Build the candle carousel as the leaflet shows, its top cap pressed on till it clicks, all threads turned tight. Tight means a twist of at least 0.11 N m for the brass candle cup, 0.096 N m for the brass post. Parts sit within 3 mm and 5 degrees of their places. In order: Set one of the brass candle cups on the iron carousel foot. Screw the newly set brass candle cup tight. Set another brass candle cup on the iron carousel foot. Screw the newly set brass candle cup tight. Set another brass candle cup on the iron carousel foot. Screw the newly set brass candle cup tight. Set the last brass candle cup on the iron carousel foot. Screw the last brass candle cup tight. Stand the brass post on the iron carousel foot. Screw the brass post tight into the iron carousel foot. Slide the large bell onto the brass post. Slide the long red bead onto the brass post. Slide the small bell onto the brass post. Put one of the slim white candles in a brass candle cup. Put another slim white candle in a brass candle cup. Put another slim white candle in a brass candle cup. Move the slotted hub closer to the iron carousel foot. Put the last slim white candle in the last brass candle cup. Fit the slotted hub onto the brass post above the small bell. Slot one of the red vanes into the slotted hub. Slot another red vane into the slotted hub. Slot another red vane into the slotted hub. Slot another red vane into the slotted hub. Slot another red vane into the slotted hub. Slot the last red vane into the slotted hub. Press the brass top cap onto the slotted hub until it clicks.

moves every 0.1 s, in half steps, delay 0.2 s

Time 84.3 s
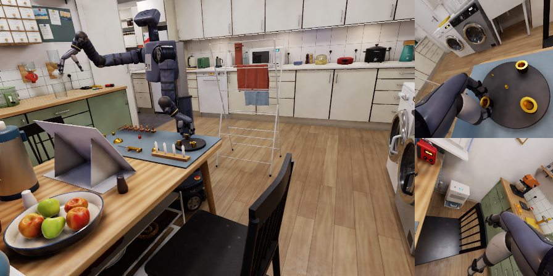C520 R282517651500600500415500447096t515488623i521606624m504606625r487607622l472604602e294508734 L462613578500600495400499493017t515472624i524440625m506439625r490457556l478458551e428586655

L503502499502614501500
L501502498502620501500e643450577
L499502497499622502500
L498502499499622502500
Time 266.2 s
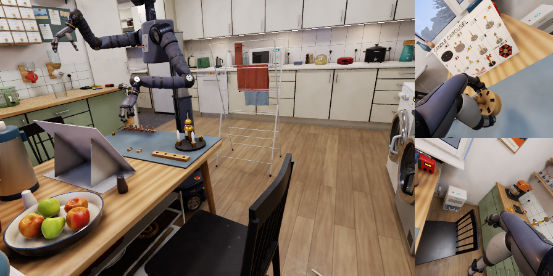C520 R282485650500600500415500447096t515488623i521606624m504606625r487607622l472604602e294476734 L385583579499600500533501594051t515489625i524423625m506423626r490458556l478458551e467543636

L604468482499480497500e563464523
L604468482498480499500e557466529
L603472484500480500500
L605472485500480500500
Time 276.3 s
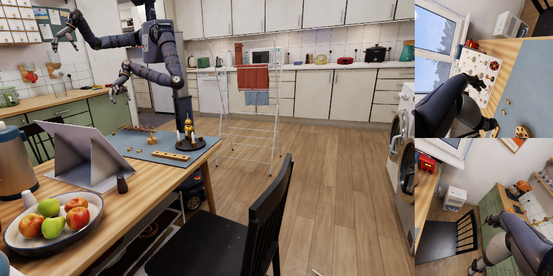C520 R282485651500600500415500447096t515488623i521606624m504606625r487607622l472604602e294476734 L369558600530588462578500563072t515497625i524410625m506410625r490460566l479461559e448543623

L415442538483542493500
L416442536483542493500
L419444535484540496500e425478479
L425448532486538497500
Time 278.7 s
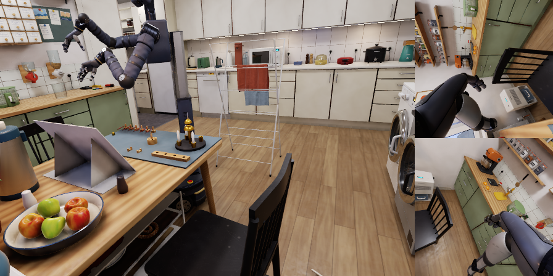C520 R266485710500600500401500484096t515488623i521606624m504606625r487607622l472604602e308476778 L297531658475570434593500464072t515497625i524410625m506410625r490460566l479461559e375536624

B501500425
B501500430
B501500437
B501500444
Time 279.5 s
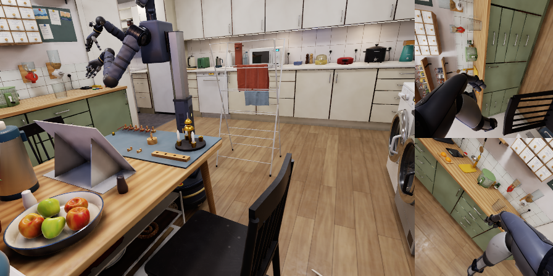C520 R274485768500600500403500522096t515488623i521606624m504606625r487607622l472604602e340476817 L283531708452570448573500432072t515497625i524410625m506410625r490460566l479461559e341536649

R498498495 L500500496 B499501496
B495501500
B489501502
B483500504
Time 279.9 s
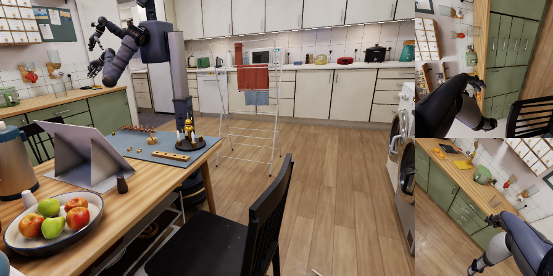C520 R276485773500600500403500526096t515488623i521606624m504606625r487607622l472604602e345476820 L282532713450570450570500429072t515497625i524410625m506410625r490460566l479461559e338536652

B478500506
B472500507
B466500508
B461499510
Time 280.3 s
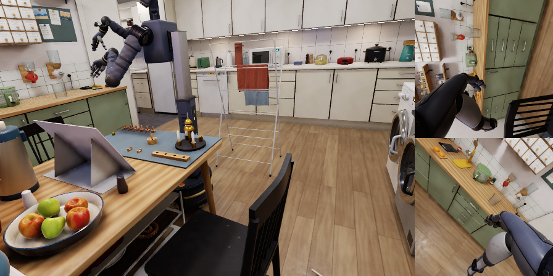C520 R284485773500600500404500527096t515488623i521606624m504606625r487607622l472604602e353476819 L290531712449570451570500428072t515497625i524410625m506410625r490460566l479461559e343536651

B456499510
B451499508
B447499507
B443498507
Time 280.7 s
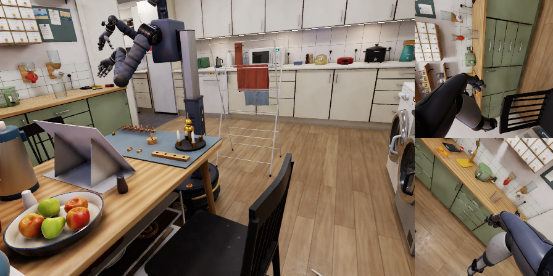C520 R302485766500600500404500527096t515488623i521606624m504606625r487607622l472604602e373476813 L309532706449571450570500428072t515497625i524410625m506410625r490460566l479461559e364536645

B439498506
B436498503
B433498502
B430498501
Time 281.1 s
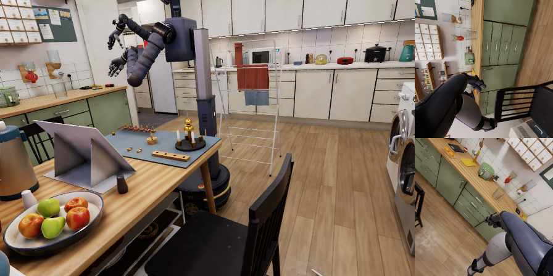C520 R323485759500600500403500526096t515488623i521606624m504606625r487607622l472604602e390476807 L331532699450570450571500429072t515497625i524410625m506410625r490460566l479461559e383536640

B428499500
B426499498
B425499499
B424499499
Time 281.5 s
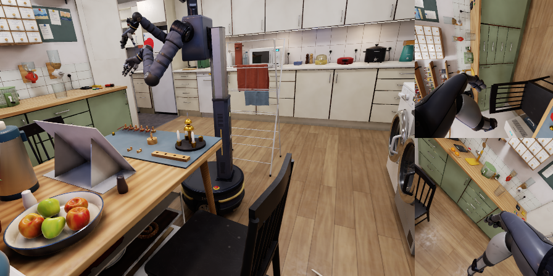C520 R352485751500600500403500525096t515488623i521606624m504606625r487607622l472604602e418476799 L360531691450570450571500429072t515497625i524410625m506410625r490460566l479461559e412536632

B424499498
B425499498
B426499498
B426499498
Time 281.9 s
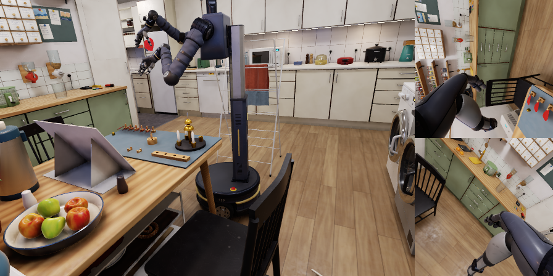C520 R384485742500600500403500525096t515488623i521606624m504606625r487607622l472604602e449476791 L391531682450570450571500430072t515497625i524410625m506410625r490460566l479461559e443536624

B427500498
B430500498
B433500499
B435500500
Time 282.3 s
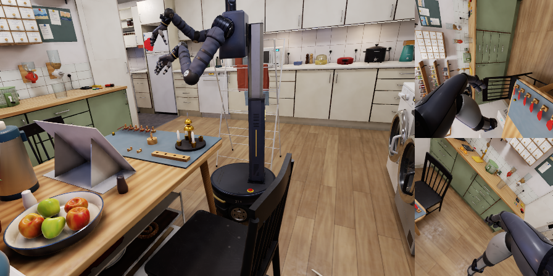C520 R414485735500600500403500525096t515488623i521606624m504606625r487607622l472604602e480476783 L421531675450570450571500429072t515497625i524410625m506410625r490460566l479461559e474536616

B438500500
B442500500
B447500500
B451500500
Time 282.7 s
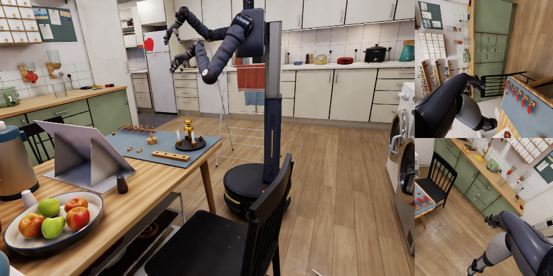C520 R440485728500600500403500525096t515488623i521606624m504606625r487607622l472604602e507476776 L448531668450570450571500429072t515497625i524410625m506410625r490460566l479461559e500536609

B455500500
B460500500
B466499500
B471499501
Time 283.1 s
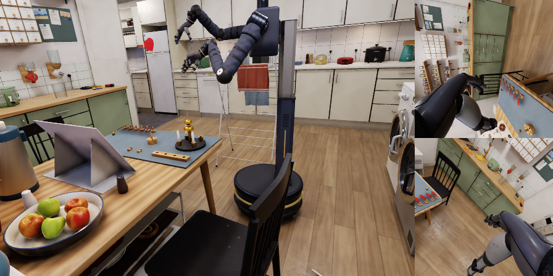C520 R460485723500600500403500525096t515488623i521606624m504606625r487607622l472604602e527476771 L468531662450570450571500429072t515497625i524410625m506410625r490460566l479461559e521536603

B476500499
B482500498
B488500499
B494500501
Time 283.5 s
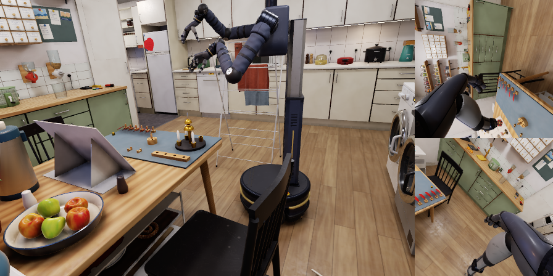C520 R472485719500600500403500525096t515488623i521606624m504606625r487607622l472604602e540476768 L479531659450570450571500429072t515497625i524410625m506410625r490460566l479461559e534536600

B498500503
B500500508
B500500513
B500500519
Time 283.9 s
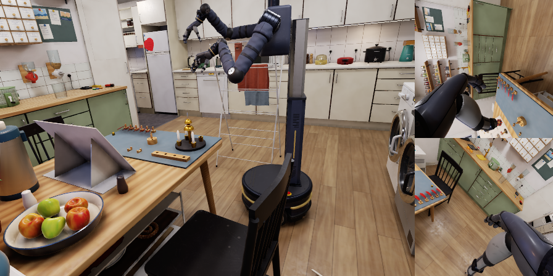C520 R474485719500600500403500525096t515488623i521606624m504606625r487607622l472604602e543476767 L481531659450570450571500429072t515497625i524410625m506410625r490460566l479461559e537536599

B500500524
B501500529
R499500497 L499500497 B501500534
B500500540
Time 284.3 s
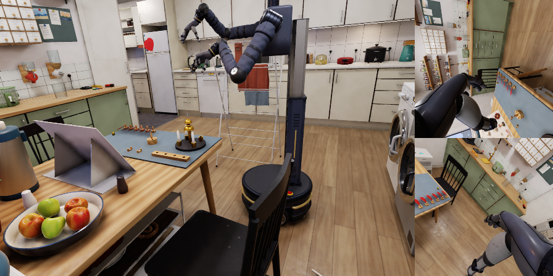C520 R471485711500600500402500520096t515488623i521606624m504606625r487607622l472604602e538476763 L482531651453570447575500434072t515497625i524410625m506410625r490460566l479461559e540536596

B500500545
B500500549
R504498497500498500500 B500500553
B500500557
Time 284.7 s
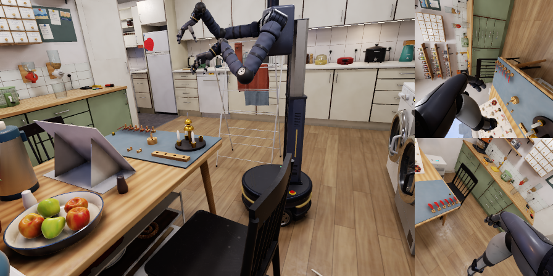C520 R466485693500600500400500508096t515488623i521606624m504606625r487607622l472604602e528476754 L484531635460570441582500443072t515497625i524410625m506410625r490460566l479461559e549536587

L501500498 B500500562
R498500499 B500500566
R499500497 B500500570
B500500573
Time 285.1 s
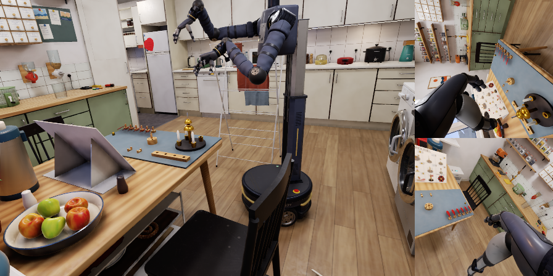C520 R464485662500600500401500487096t515488623i521606624m504606625r487607622l472604602e511476732 L494531609472570435592500461072t515497625i524410625m506410625r490460566l479461559e568536574

B500500576
L502500501500498500500 B500500579
L502500501 B500500581
R503500499 B500500584
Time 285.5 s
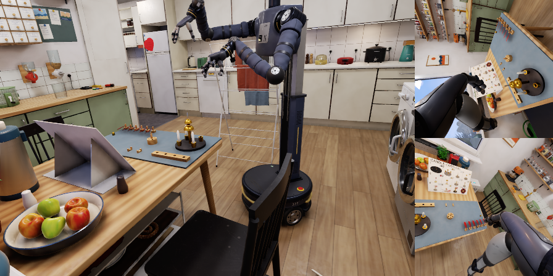C520 R468485632500600500405500468096t515488623i521606624m504606625r487607622l472604602e502476714 L507531586485570431598500479072t515497625i524410625m506410625r490460566l479461559e584536567

B500500585
B500500587
L503498499 B500500587
B500499588
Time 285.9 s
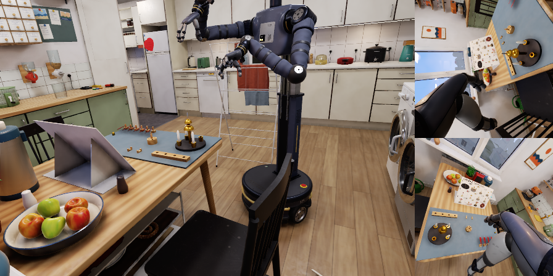C520 R481485597500600500416500446096t515488623i521606624m504606625r487607622l472604602e494476684 L530532562504570429600500505072t515497625i524410625m506410625r490460566l479461559e609536562

B500499588
B500499589
B501499588
B501499587
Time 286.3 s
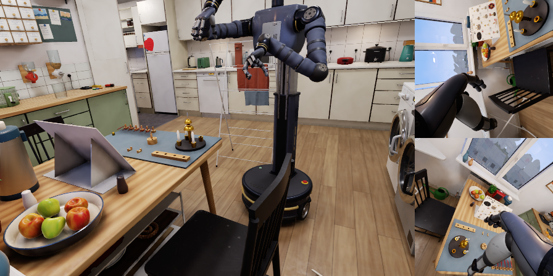C520 R504485564500600500433500426096t515488623i521606624m504606625r487607622l472604602e493476652 L561531543522570432595500531072t515497625i524410625m506410625r490460566l479461559e636536564

B500499586
B500499584
R501498503 B500499582
B500499579
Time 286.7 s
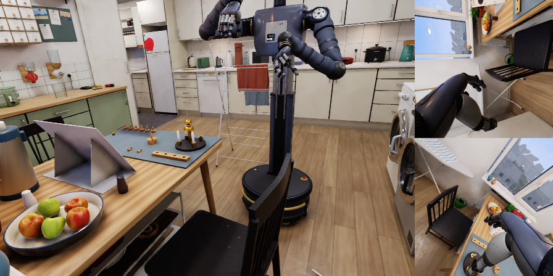C520 R534485538500600500454500411096t515488623i521606624m504606625r487607622l472604602e501476621 L594532532538571440584500554072t515497625i524410625m506410625r490460566l479461559e662536572

B500499577
B501499573
L497500501 B501499570
B501499567
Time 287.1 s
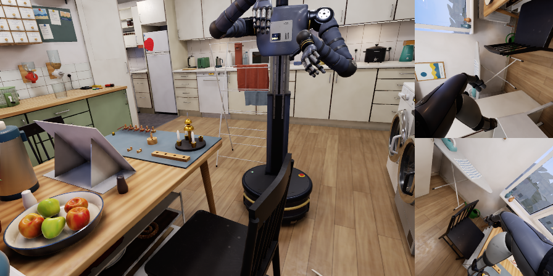C520 R566485523500600500476500403096t515488623i521606624m504606625r487607622l472604602e515476595 L626531531551571451570500572072t515497625i524410625m506410625r490460566l479461559e683536585

B500499563
B500499559
R498498503 B501499554
B501499549
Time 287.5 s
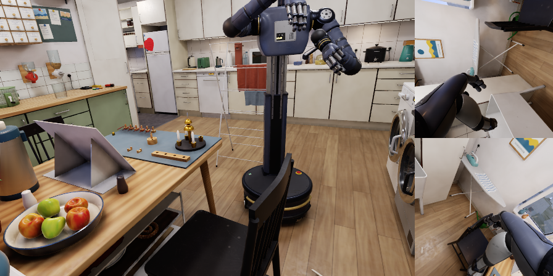C520 R595485516500600500495500400096t515488623i521606624m504606625r487607622l472604602e532476576 L652532535560571462554500584072t515497625i524410625m506410625r490460566l479461559e697536600

R497500498 B500499545
L498500499 B500499540
R499500502 B501499534
B501499528
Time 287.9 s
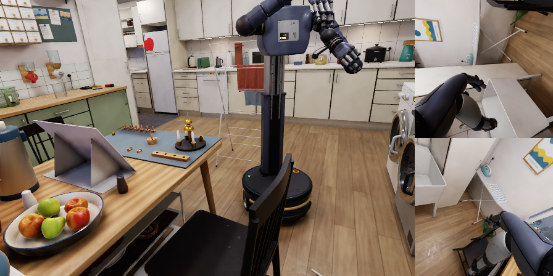C520 R616485514500600500510500400096t515488623i521606624m504606625r487607622l472604602e546476564 L670531542564571471542500591072t515497625i524410625m506410625r490460566l479461559e707536613

L498500499500502500500 B501499524
R497500498 B500499518
R496500500 L497500498 B500499512
L497498501 B500499506
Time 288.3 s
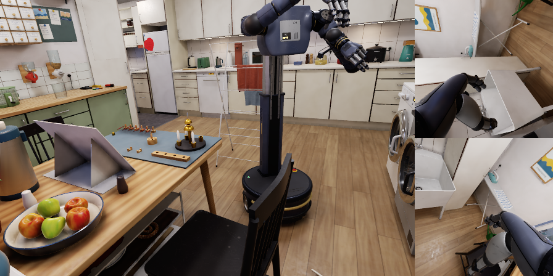C520 R629485514500600500518500402096t515488623i521606624m504606625r487607622l472604602e555476558 L680531546566571475535500594072t515497625i524410625m506410625r490460566l479461559e711536621

hold
hold
hold
hold
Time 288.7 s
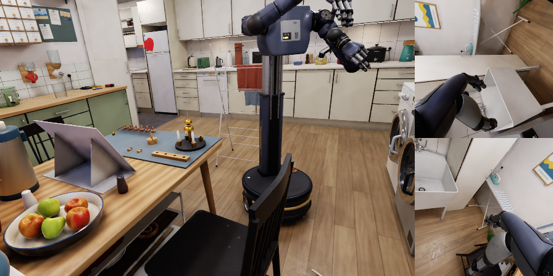C520 R631485515500600500519500402096t515488623i521606624m504606625r487607622l472604602e558476557 L682531547567571476534500594072t515497625i524410625m506410625r490460566l479461559e712536623

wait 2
B500500500
R500504500 L500504500
R500510500e500510500 L500510500e500510500
R500516500e500516500 L500516500e500518500
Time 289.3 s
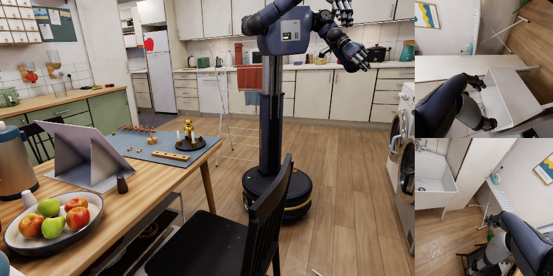C520 R631485515500600500519500402096t515488623i521606624m504606625r487607622l472604602e558476557 L682531547567571476534500594072t515497625i524410625m506410625r490460566l479461559e712536623

R500522500e500522500 L500522500e499524497
R500528500e500528500 L500528500e501528498
R500534500e500536500 L500534500e500536500
R500540500e500542500 L500540500e499540502
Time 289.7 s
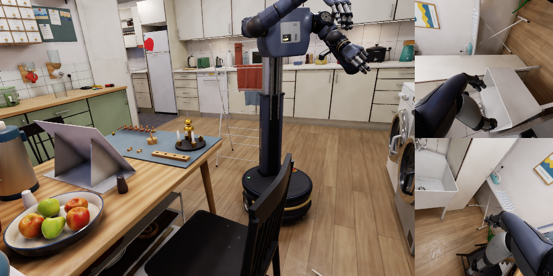C520 R631488515500600500519500402096t515488623i521606624m504606625r487607622l472604602e558479557 L682535547567571476533500594072t515497625i524410625m506410625r490460566l479461559e712539623

R500546500e500546500 L499546502e500544504
R500552500e497548501 L499552502e502544505
R500548500e497546501 L500550500e501544503
R499546502e500544500 L500546500e500544500
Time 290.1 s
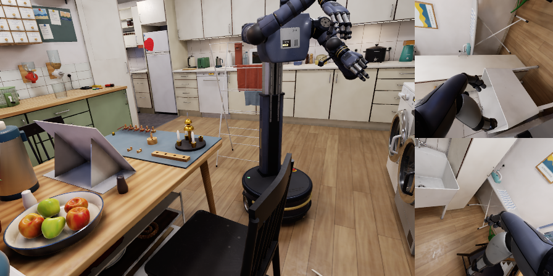C520 R631497515500600500519500402096t515488623i521606624m504606625r487607622l472604602e558488557 L682543547567571476534500594072t515497625i524410625m506410625r490460566l479461559e712548624

R499540502e500542500 L500540500e498544499
R500540500e500542500 L500538500e498542499
R500540500e500540500 L500540500e500540500
R500542500e500542500 L500542500e502540501
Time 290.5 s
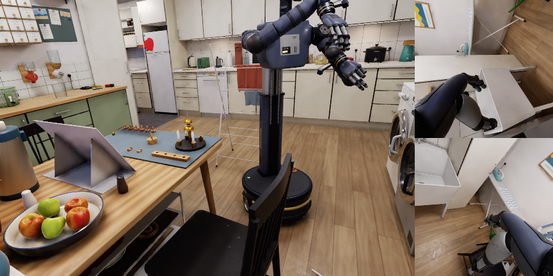C520 R631507515500600500519500402096t515488623i521606624m504606625r487607622l472604602e557498557 L682554547567570476534500594072t515497625i524410625m506410625r490460566l479461559e712557624

R500540500e500540500 L500540500e500540500
R500538500e500540500 L500538500e500540500
R500538500e500538500 L500538500e501540498
R499542502e500542500 L500542500e500542500
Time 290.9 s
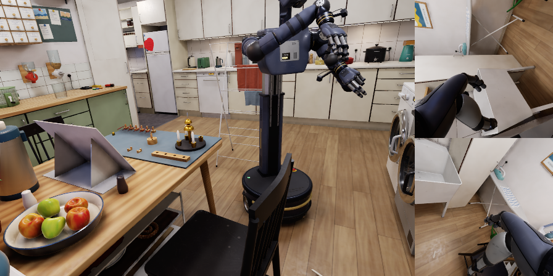C520 R631516515500600500519500402096t515488623i521606624m504606625r487607622l472604602e557507557 L682562547567570476534500594072t515497625i524410625m506410625r490460566l479461559e712566624

R500540500e500542500 L500542500e500542500
R500540500e500540500 L499540502e500542500
R500542500e500542500 L499542502e500542500
R499544502e500544500 L500542500e500542500
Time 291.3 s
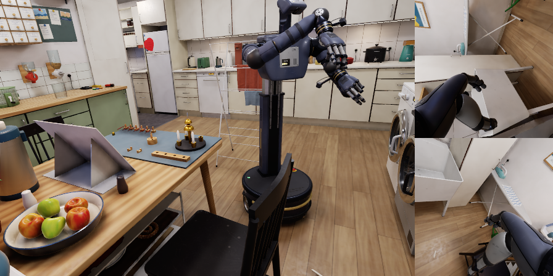C520 R631525515500600500519500402096t515488623i521606624m504606625r487607622l472604602e557515557 L682571547567571476534500594072t515497625i524410625m506410625r490460566l479461559e712575624

R500542500e500542500 L500542500e500542500
R500540500e500540500 L500540500e500542500
R500538500e500540500 L500540500e500542500
R500538500e500540500 L500538500e501540498
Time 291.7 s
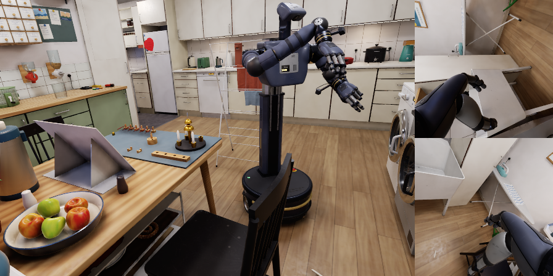C520 R631534515500600500519500402096t515488623i521606624m504606625r487607622l472604602e557524557 L682580547567570476534500594072t515497625i524410625m506410625r490460566l479461559e712583624

R500540500e500540500 L500538500e501540498
R500544500e500544500 L500544500e499542502
R499542502e500544500 L500544500e499542502
R499540502e500540500 L500540500e500542500
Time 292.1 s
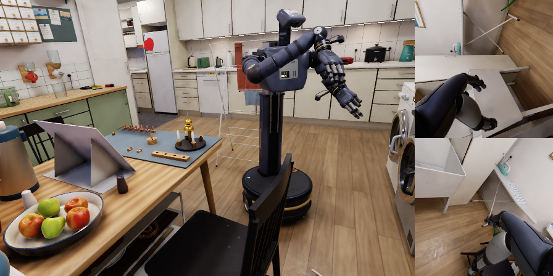C520 R631542515500600500519500402096t515488623i521606624m504606625r487607622l472604602e557533557 L682588547567571476534500594072t515497625i524410625m506410625r490460566l479461559e712592624

R500542500e500540500 L500540500e500542500
R500542500e500540500 L499540502e500542500
R500542500e500542500 L499542502e500542500
R500542500e500542500 L500542500e500542500
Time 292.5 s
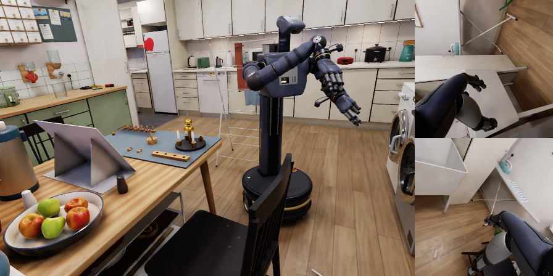C520 R631551515500600500519500402096t515488623i521606624m504606625r487607622l472604602e557542557 L682598547567571476534500594072t515497625i524410625m506410625r490460566l479461559e712601624

R500538500e502542501 L500540500e501540498
R500538500e502540501 L500538500e501540498
R500542500e500542500 L500542500e500542500
R500544500e500544500 L500544500e499544502
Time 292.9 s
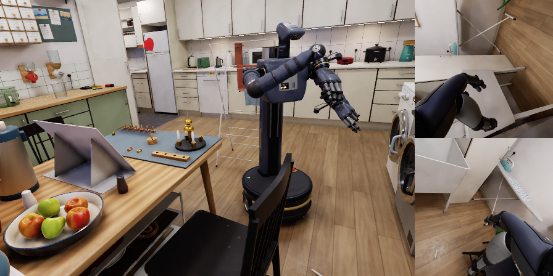C520 R631560515500600500519500402096t515488623i521606624m504606625r487607622l472604602e557551557 L682606547567571476534500594072t515497625i524410625m506410625r490460566l479461559e712610624

R500540500e500542500 L500542500e500542500
R500540500e500540500 L500540500e500542500
R499542502e500542500 L500542500e500542500
R499544502e500542500 L500542500e500542500
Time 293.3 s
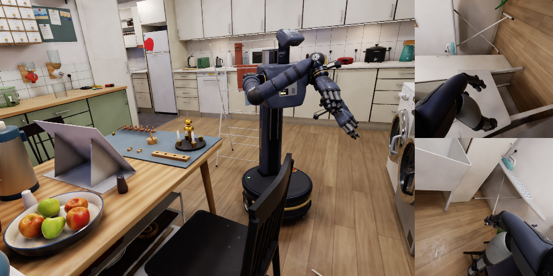C520 R631569515500600500519500402096t515488623i521606624m504606625r487607622l472604602e557560557 L682615547567571476534500594072t515497625i524410625m506410625r490460566l479461559e712619624

R500540500e500540500 L500540500e500542500
R500538500e500538500 L500538500e501540498
R502532501e503536499 L500534500e500538496
R500528500e503532499 L500528500e499536493
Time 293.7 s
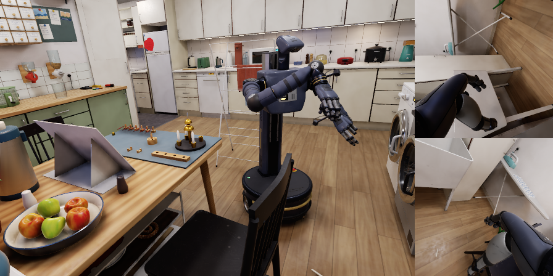C520 R631579515500600500519500402096t515488623i521606624m504606625r487607622l472604602e557571557 L682625547567571476534500594072t515497625i524410625m506410625r490460566l479461559e712630624

R500520500e503524499 L499520502e498528495
R500514500 L499514502e500516500
Le501506503
R499504502
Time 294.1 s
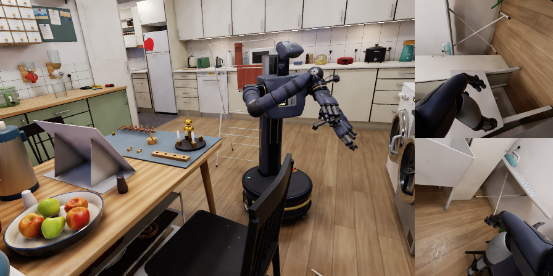C520 R631584515500600500519500402096t515488623i521606624m504606625r487607622l472604602e558575557 L682630547567571476533500594072t515497625i524410625m506410625r490460566l479461559e712635623

hold
L500502500
hold
hold
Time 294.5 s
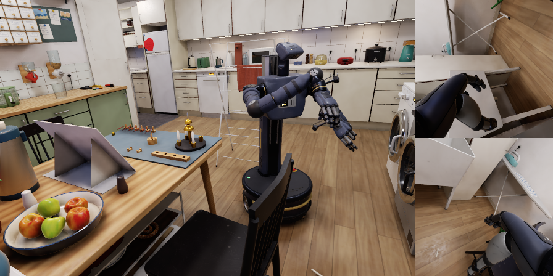C520 R631585515500600500519500402096t515488623i521606624m504606625r487607622l472604602e558576557 L682631547567571476534500594072t515497625i524410625m506410625r490460566l479461559e712636623

R500502500 L500502500
R500508500e500508500 L500508500e500508500
R500514500e500514500 L500514500e500516500
R500520500e500522500 L500520500e501522498
R500526500e500526500 L500526500e501526498
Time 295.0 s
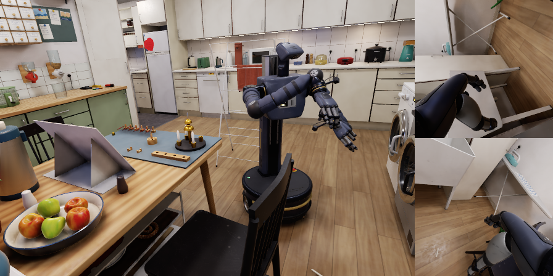C520 R631586515500600500519500402096t515488623i521606624m504606625r487607622l472604602e558577557 L682632547567570476534500594072t515497625i524410625m506410625r490460566l479461559e712636623

R500534500e500534500 L500534500e500534500
R500538500e500540500 L500540500e500540500
R500544500e500544500 L500544500e499544502
R500550500e500548500 L500550500e500544504
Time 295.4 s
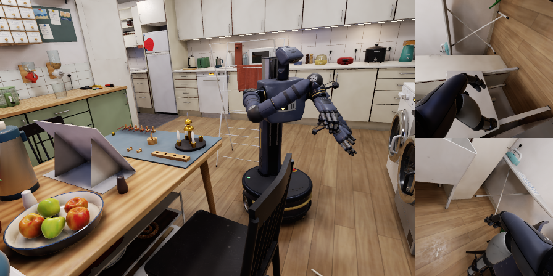C520 R631592515500600500519500402096t515488623i521606624m504606625r487607622l472604602e558582557 L682639547567571476534500594072t515497625i524410625m506410625r490460566l479461559e712642623

R500554500e497548501 L500552500e501544507
R500546500e498544499 L500546500e501542503
R500542500e500542500 L500542500e500542500
R500540500e500542500 L500542500e500542500
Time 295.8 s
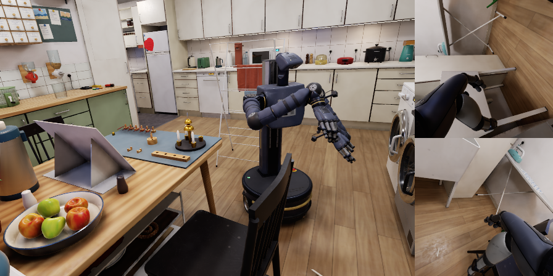C520 R631603515500600500519500402096t515488623i521606624m504606625r487607622l472604602e557592557 L682649547567571476534500594072t515497625i524410625m506410625r490460566l479461559e712652624

R500542500e500542500 L500542500e500542500
R500542500e500542500 L500542500e500542500
R500540500e500542500 L500538500e501542498
R500540500e500542500 L500540500e500542500
